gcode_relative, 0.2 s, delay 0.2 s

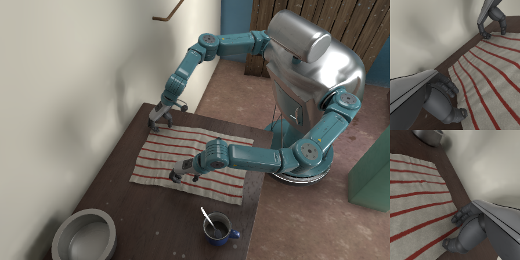R 781 -104 18, -10 2 -99, 98 -15 -10, 40, tips 15 19 124, 21 75 126, 4 75 125. L 798 189 56, 1 0 -100, -85 52 -1, 39, tips 15 -20 124, 21 -74 125, 4 -74 125. Camera 925 627 903, -23 -58 -78, -90 43 -5

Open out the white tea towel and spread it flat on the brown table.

T1 G91 G1 X-0.3 Y0.7 Z12.5 A0.0 B0.0 C0.0 S42.4
T2 G91 G1 X0.0 Y-0.1 Z0.0 A0.0 B0.0 C0.0 S39.8
